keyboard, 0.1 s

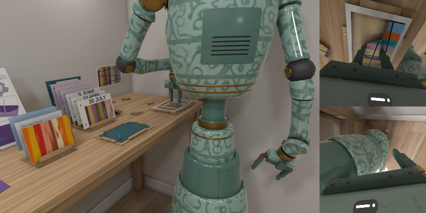R 473 571 857, -32 87 38, 91 39 -14, 110. L 80 309 1170, 0 100 0, 82 1 -57, 41. Base. Camera 1139, -1 28 96, 100 2 0

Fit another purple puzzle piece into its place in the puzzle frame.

L> z15
